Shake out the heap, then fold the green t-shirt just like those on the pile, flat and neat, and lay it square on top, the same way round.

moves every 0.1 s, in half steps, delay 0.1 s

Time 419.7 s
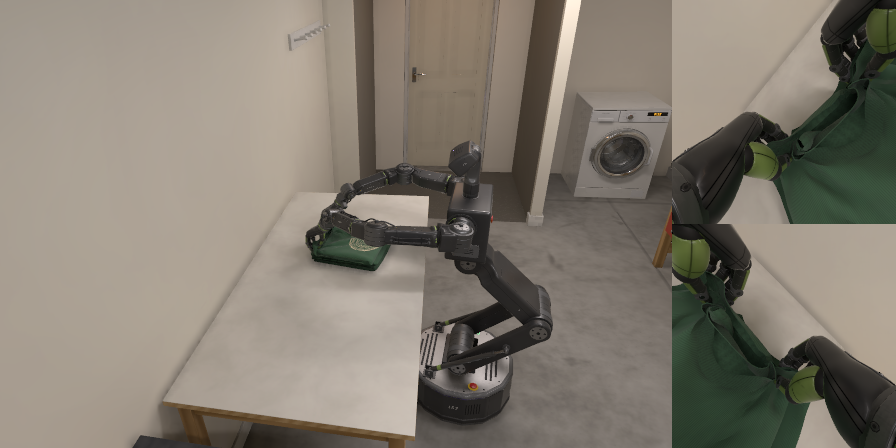C528 R479777750500600500400500505001t519544622i522561626m504559625r487554622l472556609e576718770 L465777709500600500584500446002t515457622i523439626m504440626r487444622l473444609e530719633

R496500500501504502500t496485503i499503500m500505500r500508499l500507500 L494502500500496500500t500514502i499497500m500496500r500492500l500494500
R496498501501504502500t496485502i500504500m500505500r500507500l500507500 L496502500t500514502i499497500m500496500r500494500l500493500
R496498501501504502500t497486501i500506500m500505500r500506501l501506500 L497500499501498502500t500514502i499495500m500495500r500495500l500492500
R496498501500504504500t498489500m500504500r500505500l500505500 L498498501501496504500t500514501i500495500m500495500r500495500l500492500
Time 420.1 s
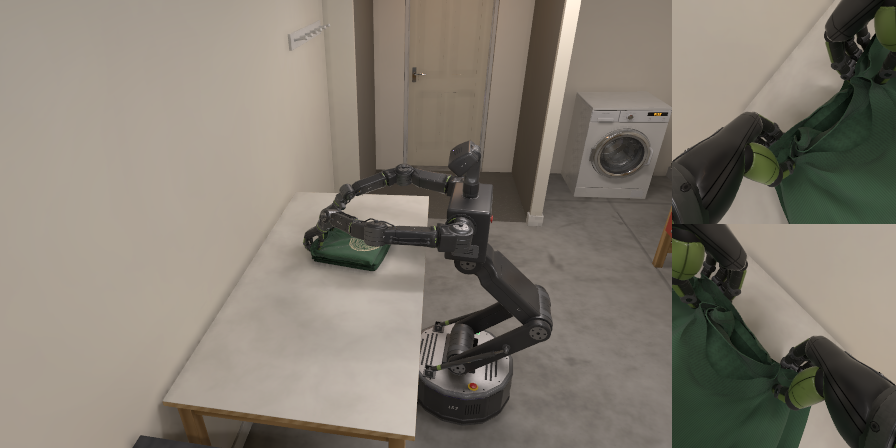C528 R478778750499600500400499508019t515530624i521564626m504564625r487563621l472565609e575718769 L463778709500600500586500448018t515469624i521436626m504436625r487435622l472436609e530720634

R498498501500504506500t499490500i500504500m500504500r500505500l500505500 L498500501502496506500t500513501
R499498503501506504500t500490499i500505500m500505500r500506500l500506500 L496500501t500513500i500496500m500495500r500495500l500495500
R497498503501506504500 L496500500501498504500t500510500i500497500m500497500l500496500
R497500503501504504500 L498502501503498503500
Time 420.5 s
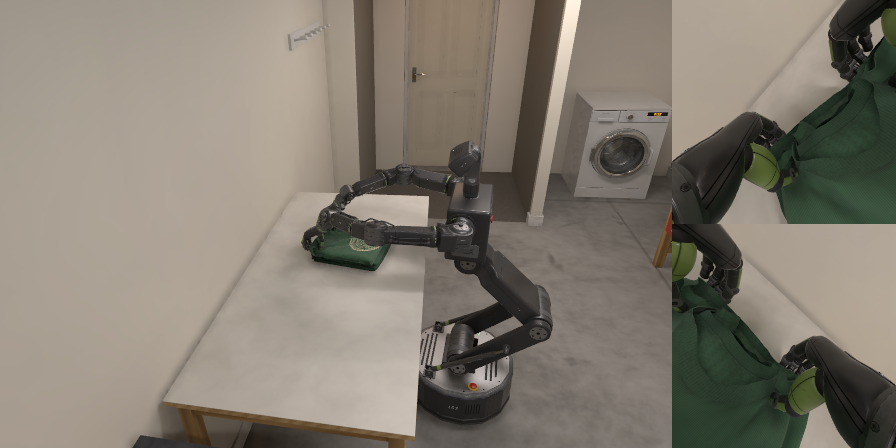C528 R476778750497600500401496512037t514518624i521570625m504570625r487570622l472572609e575718769 L462778709497600502587503450035t516480624i521430625m504430625r487430622l472428609e530720635

Rt501499500
Rt501506500i500496499m500498499r500494500l500493500 L502502499501498502500t500502500i500501500r500503500l500503500
R502498499t501516499i500492498m500496499 Lt500493499i500504499m500502499r500507500l500507500
Rt502524496i500488498m500494499 Lt500485498i500507498m500504499
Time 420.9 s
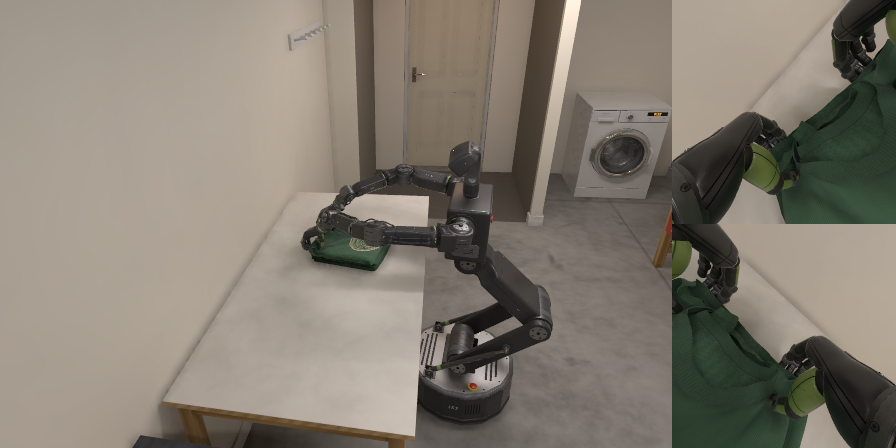C528 R476778751495600501401495513036t515518624i521569625m504570625r487569622l472570609e575718769 L461778710496600503587505452038t515482624i521429625m504429625r487430622l472428609e530720635

Rt502522495i500490498m500495499r500497500 Lt501479497i500510498m500505499
Rt501511497m500495499r500496500l500496500 Lt501483497
Rt500499501i500498500m500496500r500494500l500495500 Lt501492499m500503500r500503500l500503500
Rt499494503i500501501m500498501r500495500l500495500 Lt500499500i500501500m500503500r500504500l500504500
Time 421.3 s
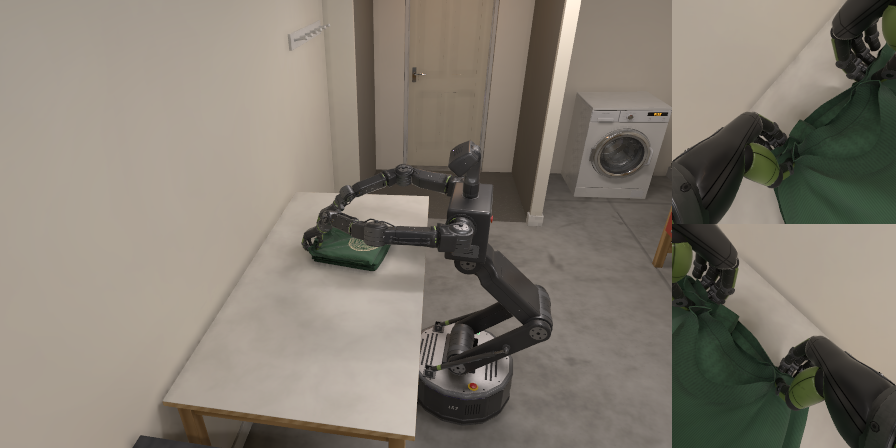C528 R476778751495600501401495513006t517540620i521559623m504564624r487563622l472565609e575718768 L461778710496600502587505452013t516465622i521439624m504434624r487435622l472433609e530720635

R502498499499500503500t499492503r500496500l500496500 Lt499504502i500499501r500504500l500504500
R501498502500502504500i500501501m500499501r500497500l500497500 L500498500501500502500t499504501r500504500l500503500
R498498505501504504500r500497500l500497500 L496498500501498504500t499504502m500500501l500502500
R495498508502504506500t500496501i500503501m500501500r500501500l500502500 L491500499503496507500t499505501i500498501m500498501r500499500l500499500
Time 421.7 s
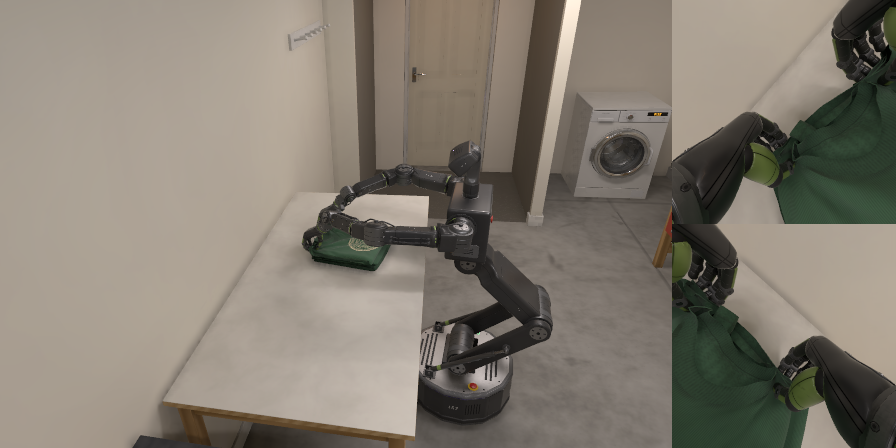C528 R475778751493600501401493514013t516532623i521560624m504562625r487558622l472560609e575718769 L461778710495600503587506452015t516467623i521438625m504437624r487440622l472438609e530720635

R491500510502506510500t500495501i500505501m500504500r500507500l500507500 L488500496504494509500t499506501i500495501m500496501r500493500l500494500
R486500514501508515500t500491501i500511501m500510500r500511500l498514500 L481502496504494511500t499508500i500491500m500492500r501491500l500488500
R483500517501510515500t499491501i500510501l499512500 L475504497506494515500t498507500i500492500r500490500
R477500519503510514500t499492500i500507500m500506500r500509500l501508500 L470504494506494515500t498505500r500493500l500493500
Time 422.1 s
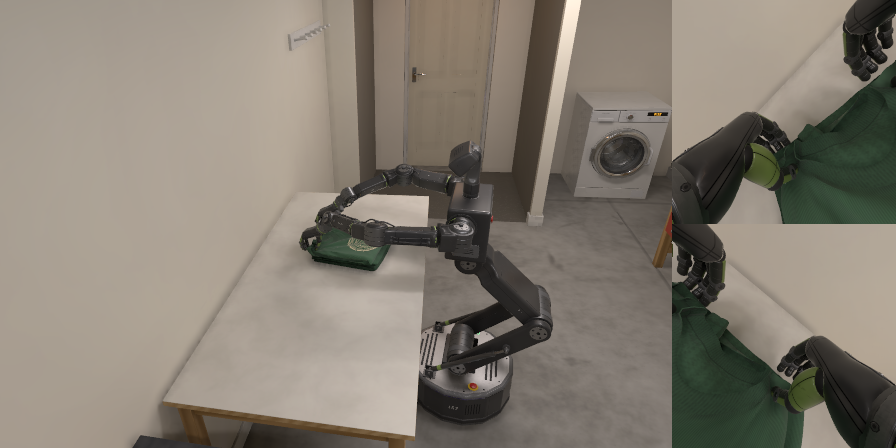C528 R472778754485599502403485519028t516525624i521568626m504568625r487566622l471570609e575718769 L457778710488599506589514456032t517478624i521431625m504431625r488433622l472430610e530721635

R476500520504508516500t499495500 L465506492506494515500t497501500e501510508
R476502522504508516500 L466508494506494515500t497498500r500498500e502508510
R481500518503508514500 L472508494505494513500t496495500
R491494514t499501500 L482504492t496493500
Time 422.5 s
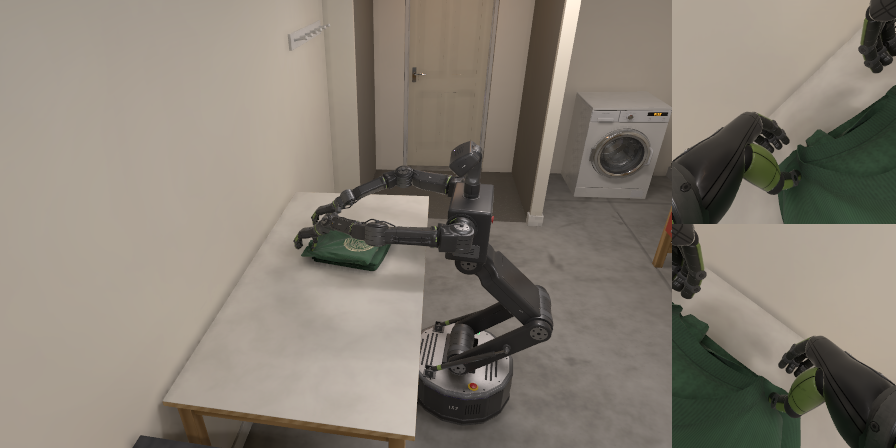C528 R467778759475597506406474524039t516518624i521572625m504572625r487573622l473575609e574720768 L451776710478597510589525461042t517485624i521428625m504428625r487428622l472425609e530721636

R499484509t498502500 L492494490t496491500
R507470506501500497500t498503500 L498478488498500501500t496492499
R513458501t500503500 L506462489499500498500
R518454502499500496500 L512454487499500498500t500499500
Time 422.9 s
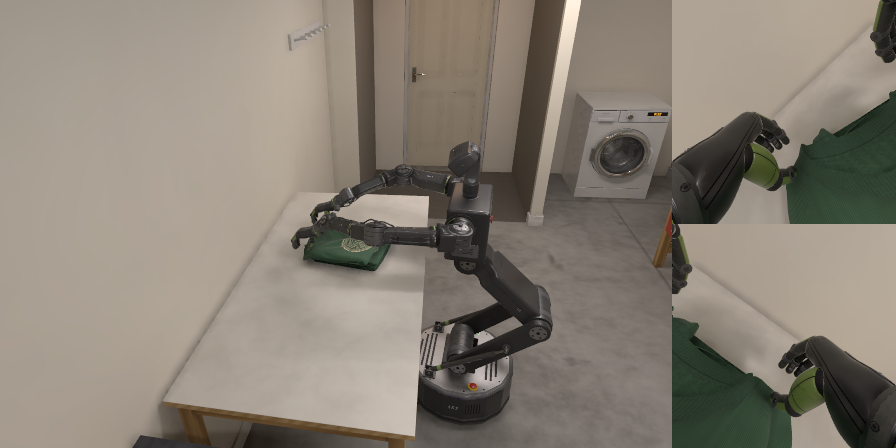C528 R466774760475597507407474525037t514520624i521572625m504572625r487573622l473575609e575719768 L449774708477597510589525462033t513477624i521428625m504428625r487427622l472425609e530721635

R520460501499498496500t501500500m500501500l500501500 L512458487499500498500t502503500m500499500
R520468501498498494500 L510466487499502496500
R518472502497498493500i500501500r500501500 L512472487497504493500t502503500i500499500r500499500l500499500
R520474503499496492500 L514474486497504493500
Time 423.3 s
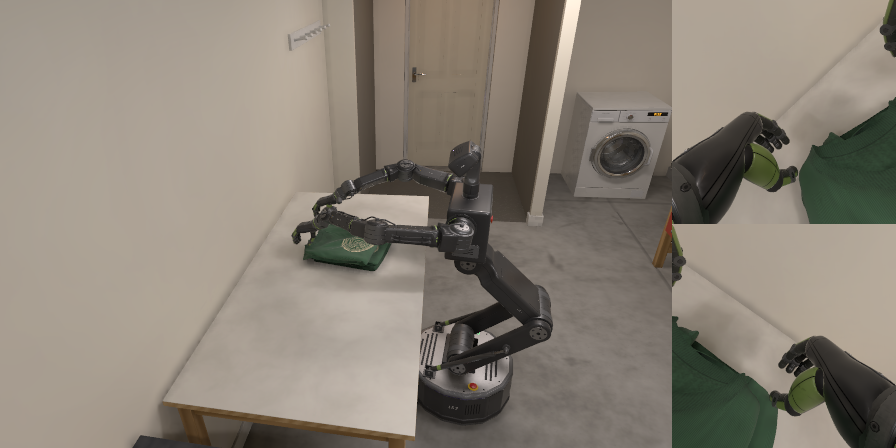C528 R470766761478597505406477525037t515521624i521572625m504573625r487573622l473575609e577713771 L451766705479597509589522461036t514478624i521428625m504427625r487427622l472425609e530716631

R522474500499496492500m500501500 L516472485497504493500m500499500r500499500
R526474501499496492500 L519474482495504493500
R529474502497496493500t500499500i500501500r500501500l500501500 L521476481495504493500t500501500i500499500r500499500l500499500e505478485
R529478504497496493500 L523476482497504493500e503480486
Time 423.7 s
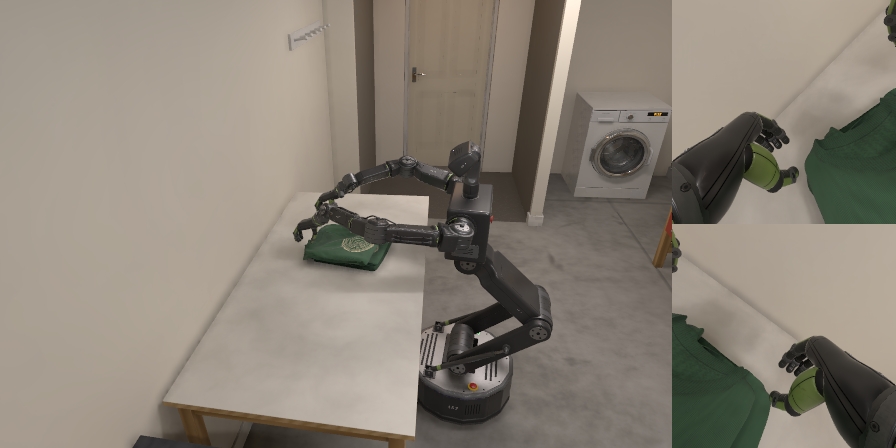C528 R475761761484599504404483522038t515520624i521573625m504574625r487574622l473576609e580710774 L454761702485599506589516457038t515479624i521427625m504426625r487426622l472424610e530713627

R529478504499496492500 L523478482497502493500
R529480502500496494500 L523480481498502494500
R529484502498498494500 L521484483498504494500
R522488502498498494500 L518488485498502494500
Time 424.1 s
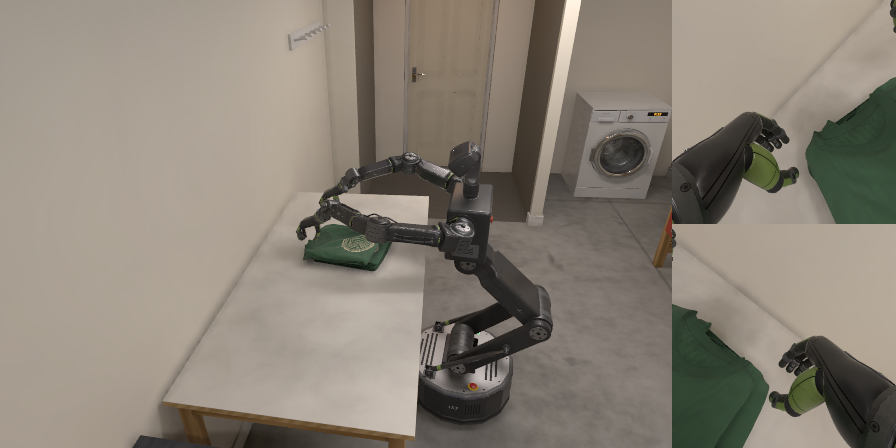C528 R481757762489599502403488520039t515520624i521574625m504574625r487575622l473576609e583707778 L459757698490599505589511455039t515480624i521426625m504426625r487426622l472424610e531709623

R515492501 L513490491
R509496501 L507494495499500498500
R504496500
hold
